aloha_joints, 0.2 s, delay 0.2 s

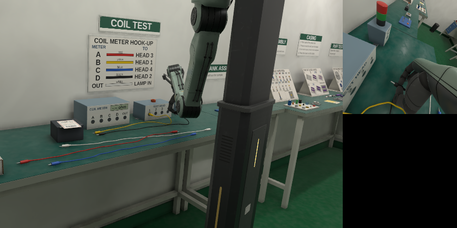R joints 40 16 101 -17 -105 70, 461 -361 59, 22 24 -95, -38 -87 -31, 0, tips 24 43 128, 26 66 130, 8 54 76, -14 51 67. Torso joints 700. Base. Camera -566 1073 510, 57 -78 -25, -79 -60 8
[0.696, 0.272, 1.763, -0.304, -1.840, 1.222, 0.00, 0.024, 0.043, 0.128, 0.026, 0.066, 0.130, 0.008, 0.054, 0.076, -0.014, 0.051, 0.067, 0.700, 0.000, 0.000, 0.000]

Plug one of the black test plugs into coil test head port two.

[0.660, 0.253, 1.744, -0.216, -1.808, 1.132, 0.00, 0.027, 0.058, 0.120, 0.027, 0.052, 0.122, 0.008, 0.053, 0.077, -0.013, 0.050, 0.068, 0.700, 0.000, 0.000, 0.000]
